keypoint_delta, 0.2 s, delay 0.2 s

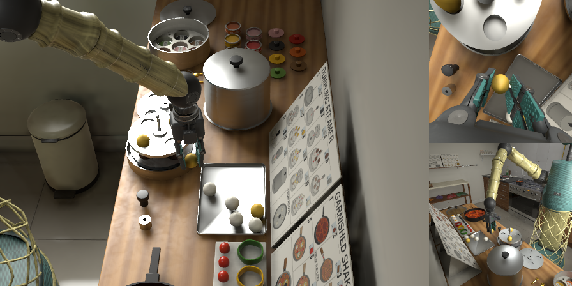R -125 1233 1222, 0 100 0, 98 0 19, 33. Camera 1348, -3 70 72, 100 5 0

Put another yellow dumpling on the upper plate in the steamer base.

R462478561504501494491501508
